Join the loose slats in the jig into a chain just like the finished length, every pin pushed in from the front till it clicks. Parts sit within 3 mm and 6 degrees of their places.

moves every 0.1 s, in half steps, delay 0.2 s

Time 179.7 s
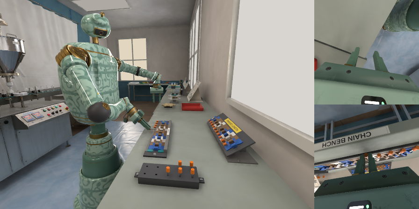C512 R486583465570571489514502599011e438537400 L499560567500600500400500492041e452492620

R500502500
hold
R502502500502500500500
R504502499
R508504499
R514502500
R516502499
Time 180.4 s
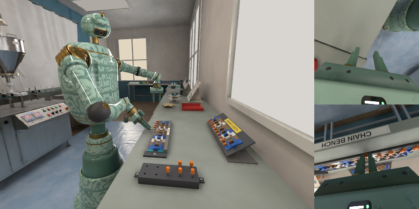C512 R487583465570571490514501599011e438537400 L499560567500600500400500492041e452492620

R516502497
R517502495
R518502497
R520502497
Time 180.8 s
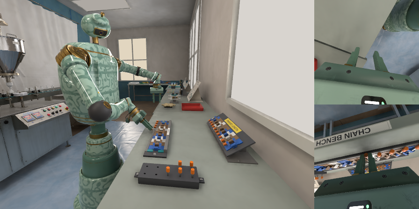C512 R490583465570571490514501599011e439536400 L499560567500600500400500492041e452492620

R520502497
R519502495500500498500
R512502496
hold
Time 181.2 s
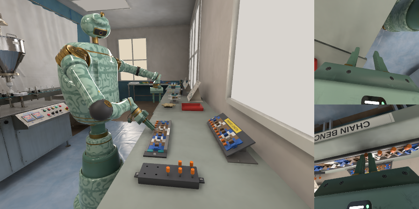C512 R494583464570571490514501599011e441535400 L498560567500600500400500492041e452492620

hold
R508502497500500498516
hold
hold
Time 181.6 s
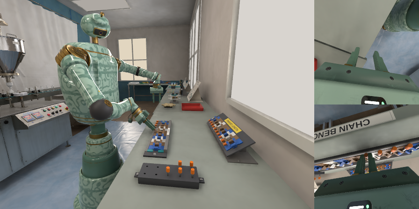C512 R494583464570571490514501599011e441534400 L498560567500600500400500492041e452492620

hold
hold
R496482499498500500500e505492495
R491454493496498501500e506488489
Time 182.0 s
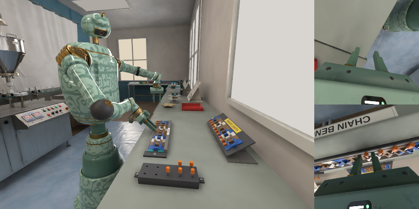C512 R495583464570571490514501599027e441534400 L499560567500600500400500492041e452492620

R493438469482488503500e507472468
R498442434461472508500e510452448
R505460406443460513500e511430431
R511482393436454518500
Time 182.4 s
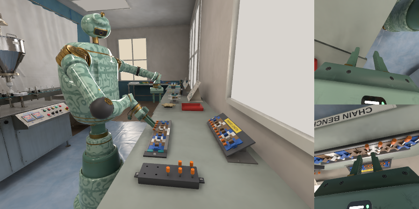C512 R494575461570571489510506599027e442531397 L499560567500600500400500492041e452492620

R517496388434452521500
R515498388435450523500
R515498388437450524500e487424445
R515498390437452526500e486428452
